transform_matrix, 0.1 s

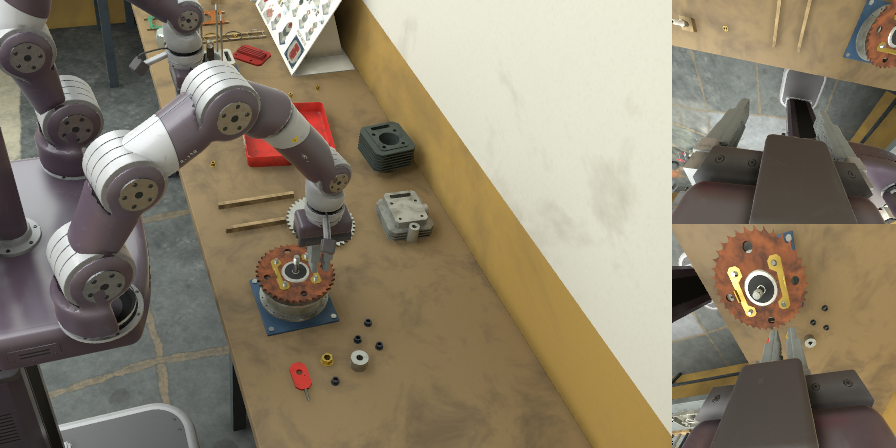R 454 -101 171, 0 0 -100, 100 -6 0, 12. L 279 220 307, 0 0 -100, 0 -100 0, 94. Base. Camera 87 -997 1199, 29 66 -69, 94 -32 9
right matrix: 0.058 0.998 0.003 0.454 0.998 -0.058 -0.002 -0.101 -0.002 0.004 -1.000 0.171; gripper: 0.012
left matrix: 1.000 -0.001 0.005 0.279 -0.001 -1.000 0.004 0.220 0.005 -0.004 -1.000 0.307; gripper: 0.094
base: 0.000 0.000 0.000

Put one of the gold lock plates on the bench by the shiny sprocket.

right matrix: 0.020 1.000 -0.004 0.413 1.000 -0.020 0.004 -0.064 0.004 -0.004 -1.000 0.169
left matrix: 1.000 -0.001 0.006 0.279 -0.001 -1.000 0.003 0.220 0.006 -0.003 -1.000 0.307
